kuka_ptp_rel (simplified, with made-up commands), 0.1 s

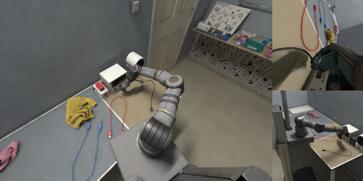R joints 65 86 69 82 141 -59 64, 512 -63 51, 32 8 -94, -26 97 0, 13, tips 12 26 105, 18 52 105, 3 52 105. Torso joints 568. Base. Head -30 54. Camera 3 121 770, 51 -29 -81, -50 -86 0

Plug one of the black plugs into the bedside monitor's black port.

PTP_REL {A1 -1.30, A2 0.61, A3 0.07, A4 -1.96, A5 0.14, A6 -0.66, A7 -0.48}
GRIP(0.3)
